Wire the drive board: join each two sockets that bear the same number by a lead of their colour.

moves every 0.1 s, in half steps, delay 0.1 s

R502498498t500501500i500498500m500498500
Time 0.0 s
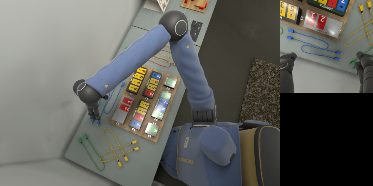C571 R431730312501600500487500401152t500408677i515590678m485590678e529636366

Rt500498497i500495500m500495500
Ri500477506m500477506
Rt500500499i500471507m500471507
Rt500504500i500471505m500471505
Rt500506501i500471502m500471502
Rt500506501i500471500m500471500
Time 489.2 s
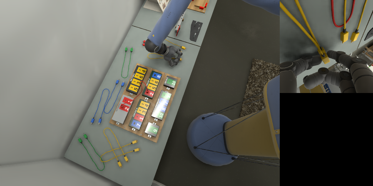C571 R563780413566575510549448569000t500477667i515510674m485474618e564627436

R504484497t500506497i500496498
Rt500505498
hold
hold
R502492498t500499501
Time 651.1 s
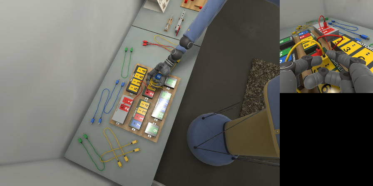C571 R507769357436548440442521579000t500479665i515508675m485474618e620652465

hold
hold
R502498500502500500500
R502498500504498499500
R502500500
hold
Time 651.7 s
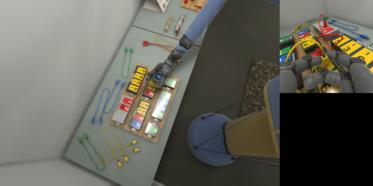C571 R507769357437549441442520579000t500479665i515508675m485474618e620652465

R504502497
R502502498
hold
hold
hold
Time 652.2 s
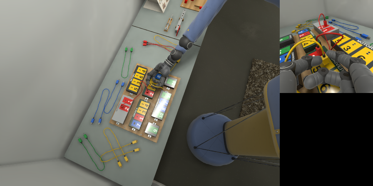C571 R507770357437550440442520579000t500479665i515508675m485474618e620653465

R504492497
R504488497
hold
hold
hold
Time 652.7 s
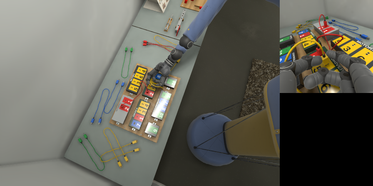C571 R507769357437550441442520579000t500479665i515508675m485474618e620652465

R500498498
R500500500
hold
R502500498
R502502498
hold
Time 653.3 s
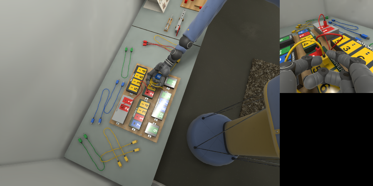C571 R507770357437550440442520579000t500479665i515508675m485474618e620652465

hold
hold
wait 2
R502498500
hold
hold
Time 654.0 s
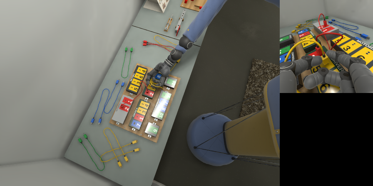C571 R507770357437550440442520579000t500479665i515508675m485474618e620653465

hold
R501494496
R501488494
R501490494
hold
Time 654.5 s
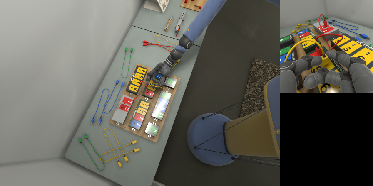C571 R507769357437550441442520579000t500479665i515508675m485474618e620652465

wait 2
R502498498
R501500496
R501500496
R502500498
R502500500
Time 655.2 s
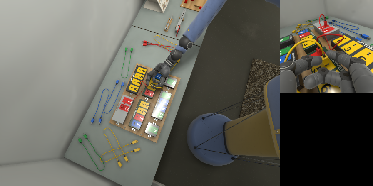C571 R507769356437550440442520579000t500479665i515508675m485474618e620653465

R502502498
R502500498
hold
hold
hold
